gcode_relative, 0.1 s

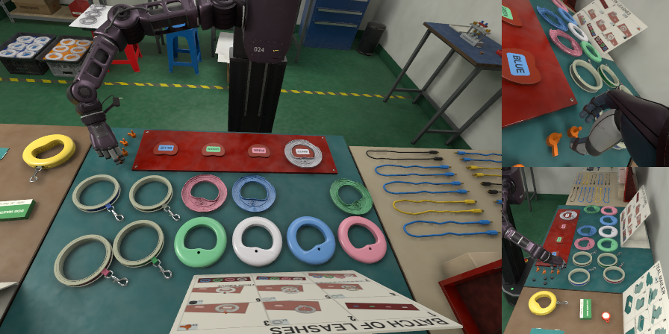R 455 -495 35, 0 0 -100, 86 52 0, 33, tips 13 17 105, 20 62 105, 5 62 105, -8 34 56, -18 33 49. Base. Camera 992 -151 648, -63 11 -77, 6 99 10

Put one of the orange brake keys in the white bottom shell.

G91 G1 X0.1 Y0.0 Z-5.2 A0.0 B0.0 C0.0 S33.4
